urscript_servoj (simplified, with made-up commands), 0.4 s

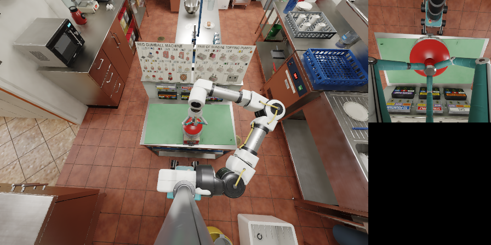R joints 105 35 -87 114 -75 96 -163, 374 -44 1250, 0 0 -100, 46 89 0, 24, tips 0 -18 167, 16 9 167, -16 9 167. Torso joints 524. Base. Camera 35 -3 2026, 40 3 -92, 6 -100 0
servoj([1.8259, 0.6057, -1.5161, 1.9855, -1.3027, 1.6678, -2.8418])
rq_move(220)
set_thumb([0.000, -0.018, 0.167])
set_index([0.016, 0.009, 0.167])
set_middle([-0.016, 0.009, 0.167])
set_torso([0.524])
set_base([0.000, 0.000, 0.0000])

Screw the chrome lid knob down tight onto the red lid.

servoj([1.8184, 0.6060, -1.5202, 1.9820, -1.3119, 1.6632, -2.8456])
rq_move(242)
set_thumb([0.000, -0.013, 0.165])
set_index([0.009, 0.005, 0.163])
set_middle([-0.009, 0.007, 0.164])
set_base([0.000, 0.000, -0.0001])
